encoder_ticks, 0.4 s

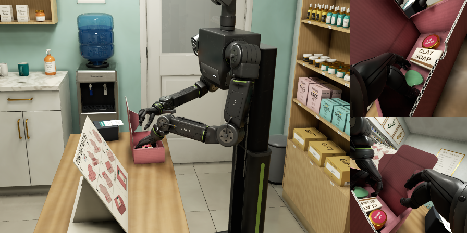R joints -32 31 -4 115 115 -14 -83, 378 -187 111, 52 44 -73, 71 26 66, 30, tips 13 19 104, 20 59 106, 5 63 106, -8 33 56, -18 33 50. L joints 6 8 -48 96 1 -58 14, 391 -55 14, 1 -1 -100, -81 59 -1, 62, tips 10 0 104, 20 -76 106, 5 -74 105, -8 -34 53, -18 -34 47. Torso joints 888. Base. Camera 802 1561 768, -30 -90 -32, -95 32 1
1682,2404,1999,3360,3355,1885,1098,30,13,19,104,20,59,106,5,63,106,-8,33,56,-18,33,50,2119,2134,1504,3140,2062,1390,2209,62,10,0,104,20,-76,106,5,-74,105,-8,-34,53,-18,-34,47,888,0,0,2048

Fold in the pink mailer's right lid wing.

1653,2480,2025,3361,3405,1791,1163,29,13,19,104,21,59,105,5,60,105,-9,33,56,-18,33,50,2115,2135,1504,3115,2057,1414,2211,47,13,-12,105,19,-71,106,5,-71,105,-8,-34,51,-18,-34,45,886,0,0,2048
